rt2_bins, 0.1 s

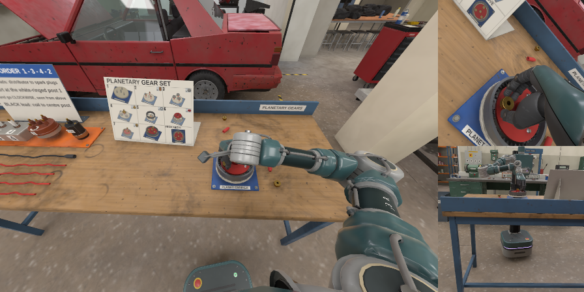R 453 -96 928, 1 0 -100, 100 6 1, 21, tips 14 27 125, 24 64 125, 6 64 125, -10 41 58, -22 40 53. Base. Head -9 48. Camera 131 -16 1390, 66 -11 -74, -16 -99 0

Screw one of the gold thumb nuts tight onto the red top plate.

0 128 128 128 128 130 161 189 128 128 128 128 128 128 128 129 128 128 128 128 128 128 128 128 128 128 128 128
